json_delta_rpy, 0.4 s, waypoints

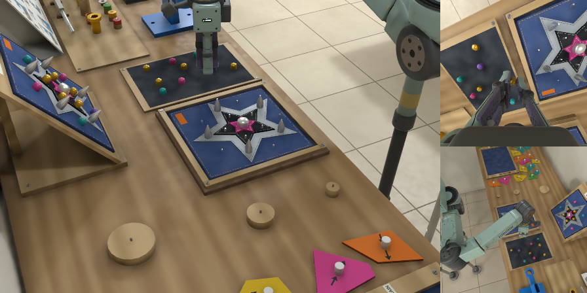R 582 -255 72, 0 -1 -100, 38 92 -1, 12. Base. Camera 979 637 681, -32 -69 -65, -90 44 -2

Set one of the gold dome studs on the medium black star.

{"arm": {"position": {"x": 7.6, "y": 154.2, "z": 4.8}, "rotation": {"roll": 0.3, "pitch": 0.1, "yaw": 0.0}, "grip": 0.07}, "base": {"forward": -0.1, "left": -0.1, "turn_left": 0.0}}
